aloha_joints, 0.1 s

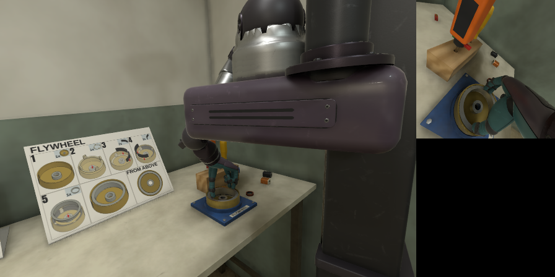R joints 55 89 36 126 55 -85 4, 278 -137 64, 0 0 -100, -17 -99 0, 77, tips 15 1 124, 23 93 125, 6 93 125, -10 40 66, -21 39 60. Torso joints 882. Base. Camera -83 396 374, 60 -78 -20, -80 -60 -7
[0.953, 1.557, 0.634, 2.199, 0.967, -1.491, 0.074, 0.81, 0.015, 0.001, 0.124, 0.023, 0.093, 0.125, 0.006, 0.093, 0.125, -0.010, 0.040, 0.066, -0.021, 0.039, 0.060, 0.882, 0.000, 0.000, 0.000]

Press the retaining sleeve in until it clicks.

[0.947, 1.575, 0.621, 2.180, 0.955, -1.485, 0.078, 0.81, 0.015, 0.000, 0.123, 0.023, 0.094, 0.125, 0.006, 0.093, 0.125, -0.010, 0.040, 0.066, -0.021, 0.039, 0.060, 0.882, 0.000, 0.000, 0.000]
